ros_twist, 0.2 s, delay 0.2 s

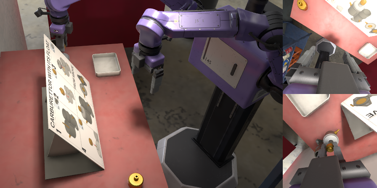R 584 -454 123, 0 0 -100, 68 73 0, 26. L 490 -25 247, 0 0 -100, 0 -100 0, 94. Base. Camera 984 522 947, -46 -52 -72, -81 58 10

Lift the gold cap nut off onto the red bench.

right_twist: {linear: {x: -0.071, y: 0.033, z: -0.023}, angular: {x: 0.00, y: -0.02, z: -1.94}}
right_gripper: {position: 0.016}
left_twist: {linear: {x: 0.000, y: 0.000, z: 0.000}, angular: {x: 0.00, y: 0.00, z: 0.00}}
left_gripper: {position: 0.094}
cmd_vel: {linear: {x: 0.000, y: 0.000}, angular: {z: 0.00}}
